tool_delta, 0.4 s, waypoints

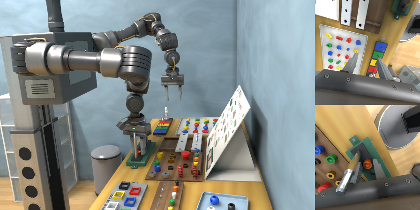R -105 465 1160, 0 100 0, -87 0 50, 32. L 64 320 1481, 0 100 0, -98 0 18, 54. Base. Camera 502, -1 23 97, 100 6 0

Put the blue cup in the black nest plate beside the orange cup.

R498492472500500497500 L500500500 B500500500
